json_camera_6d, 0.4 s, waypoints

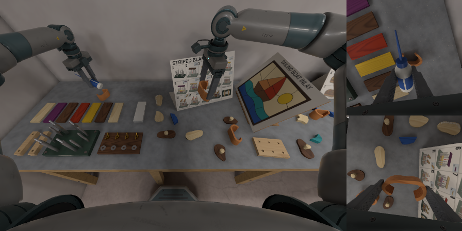R 157 -130 562, 0 62 79, -14 -78 61, 106. L -496 -199 716, 0 62 78, 23 -76 60, 37. Base. Head 0 52. Camera 580, 0 -62 -79
{"right": {"position": [0.157, -0.130, 0.562], "rotation": [-0.990, 0.107, -0.089, -0.139, -0.780, 0.610], "gripper": 0.106}, "left": {"position": [-0.496, -0.199, 0.716], "rotation": [-0.973, -0.181, 0.147, 0.233, -0.764, 0.602], "gripper": 0.037}, "base": [0.000, 0.000, 0.000], "head": [0.000, 0.902]}

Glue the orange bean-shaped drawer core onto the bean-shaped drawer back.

{"right": {"position": [0.158, -0.129, 0.562], "rotation": [-0.990, 0.106, -0.091, -0.139, -0.781, 0.609], "gripper": 0.096}, "left": {"position": [-0.495, -0.199, 0.715], "rotation": [-0.973, -0.182, 0.145, 0.233, -0.764, 0.602], "gripper": 0.027}, "base": [-0.001, 0.086, 0.004], "head": [-0.001, 0.901]}
